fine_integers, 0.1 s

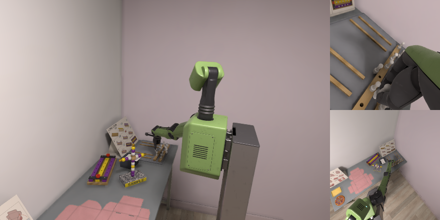R 504 -676 125, -1 0 -100, 23 -97 0, 0, tips 15 36 124, 16 56 125, 6 44 64, -10 42 56. Base. Camera -27 811 895, 29 -92 -26, -95 -32 6
50360,-67583,12493,31204,3572,-112,0,1529,3622,12389,1636,5573,12522,632,4401,6363,-978,4232,5613,0,0,0

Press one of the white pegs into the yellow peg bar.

50340,-67511,14746,31217,3644,-7,0,1618,4546,12116,1798,4536,12151,631,4502,6293,-1078,4323,5531,1,0,-6
